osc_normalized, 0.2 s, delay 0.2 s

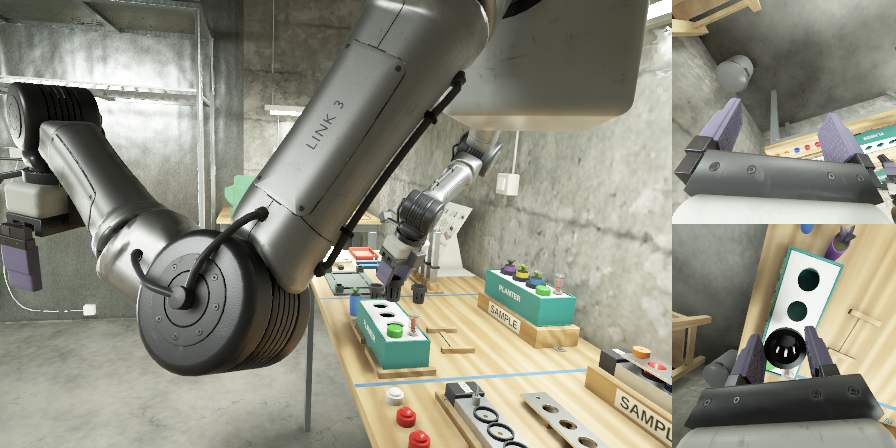R 246 -287 1065, 36 -19 -91, -45 -89 0, 48. L 495 294 1194, 8 -7 -99, 10 -99 7, 94. Base. Camera -4 612 1345, 40 -90 -18, -91 -41 4

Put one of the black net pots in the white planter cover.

[-0.009, 0.007, -0.055, -0.008, -0.004, 0.008, 0.04, 0.000, 0.000, 0.000, 0.000, 0.000, 0.000, -1.00, 0.000, 0.000, 0.000]
